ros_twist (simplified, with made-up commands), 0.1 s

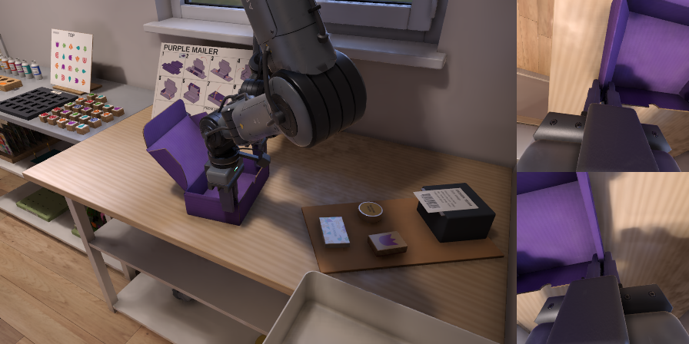R -6 -146 51, -2 -5 -100, -31 -95 6, 10. L 61 61 60, -2 -4 -100, -31 -95 4, 15. Base. Camera -44 768 619, 4 -83 -55, -100 -3 -3

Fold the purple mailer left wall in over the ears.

right_twist: {linear: {x: 0.000, y: 0.000, z: 0.000}, angular: {x: 0.00, y: 0.00, z: 0.00}}
right_gripper: {position: 0.008}
left_twist: {linear: {x: -0.002, y: -0.001, z: -0.017}, angular: {x: 0.16, y: -0.10, z: 0.00}}
left_gripper: {position: 0.010}
cmd_vel: {linear: {x: 0.000, y: 0.000}, angular: {z: 0.00}}
